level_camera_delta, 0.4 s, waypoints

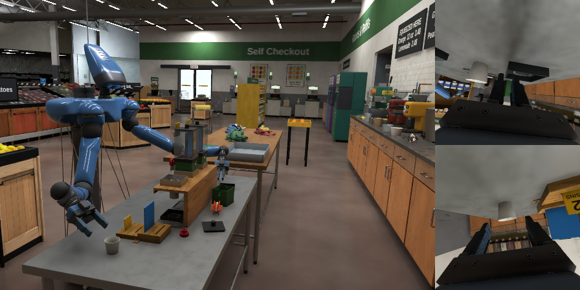R -453 555 1192, 77 54 -35, 41 0 91, 74. L 36 580 2042, -8 64 -76, 99 0 -10, 18. Base. Camera 634, 0 18 98, 100 -3 0

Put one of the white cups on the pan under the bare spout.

R500500500 L497529464500499500500 B500500500
